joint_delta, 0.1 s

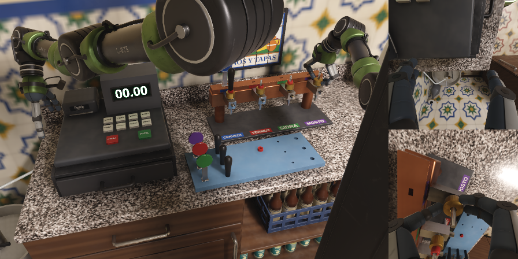R joints 18 30 74 27 -74 137, 682 -364 1078, -1 0 -100, -91 -42 1, 29, tips 0 -25 127, 12 18 129, -12 25 131. L joints 35 63 24 -29 -116 -48, 580 625 1151, 0 0 -100, -99 12 0, 126, tips 0 75 145, 12 -74 147, -12 -74 147. Torso joints 825. Base. Camera -289 327 1687, 79 -15 -60, -21 -98 -4

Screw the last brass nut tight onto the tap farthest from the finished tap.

R513533442598406286499t500499502i500501502m500494499 L500501497500501501500
